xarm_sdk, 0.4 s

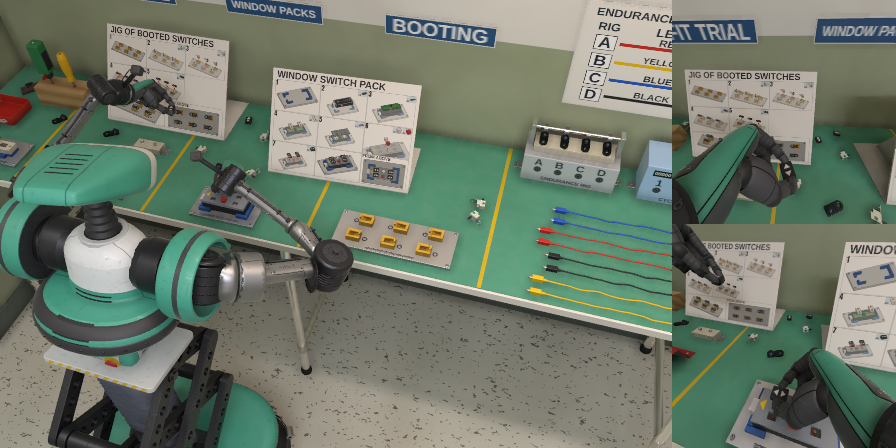R 496 -17 77, 2 57 -82, 100 -3 0, 7, tips 15 31 124, 15 61 125, 7 45 63, -10 43 56, -22 42 50. L 631 168 204, 21 -53 -82, -93 -37 0, 11, tips 15 -28 124, 15 -63 125, 7 -45 63, -10 -43 56, -22 -41 51. Base. Camera -587 -797 1338, 61 25 -75, 31 -95 -6
right.set_servo_cartesian([495.6, -17.5, 77.1, -180.0, -34.6, 88.3])
right.set_gripper_position(61)
right.move_thumb(14.9, 31.0, 123.8)
right.move_index(15.5, 60.7, 125.1)
right.move_middle(6.6, 45.2, 62.8)
right.move_ring(-10.0, 42.9, 56.0)
right.move_little(-21.9, 41.9, 50.5)
left.set_servo_cartesian([630.7, 167.6, 203.9, 179.7, -35.0, -68.2])
left.set_gripper_position(100)
left.move_thumb(15.4, -27.6, 124.1)
left.move_index(15.1, -63.2, 125.5)
left.move_middle(6.6, -44.7, 62.7)
left.move_ring(-9.8, -42.9, 55.6)
left.move_little(-21.7, -41.3, 50.9)
base.move(0.0, 0.0, 0.0)

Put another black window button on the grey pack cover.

right.set_servo_cartesian([494.6, -12.7, 64.0, -180.5, -33.8, 87.7])
right.set_gripper_position(0)
right.move_thumb(16.0, 44.9, 119.5)
right.move_index(17.2, 47.5, 120.4)
right.move_middle(6.5, 45.3, 62.8)
right.move_ring(-10.2, 42.8, 55.9)
right.move_little(-21.6, 42.0, 50.4)
left.set_servo_cartesian([630.8, 167.7, 203.8, 179.7, -35.0, -68.2])
left.set_gripper_position(0)
left.move_thumb(16.7, -41.9, 120.1)
left.move_index(17.4, -48.9, 120.9)
left.move_middle(6.6, -44.7, 62.6)
left.move_ring(-9.9, -42.8, 55.6)
left.move_little(-21.1, -40.5, 51.7)
base.move(-0.1, 0.1, 0.0)
